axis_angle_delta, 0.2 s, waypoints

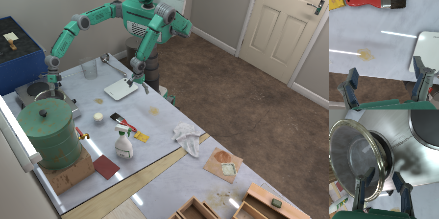R 785 -300 123, 42 20 -89, -80 -38 -46, 45. L 507 197 168, 0 0 -100, 0 -100 0, 116. Base. Camera 1589 906 1330, -63 -29 -72, -47 88 5

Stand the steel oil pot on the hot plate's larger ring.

right position: -0.2 -0.1 0.6; rotation: 0.64 -0.74 0.22 0.1
left position: 0.0 0.0 0.0; rotation: -0.98 0.19 0.04 0.1
base: 0.0 0.0 0.0
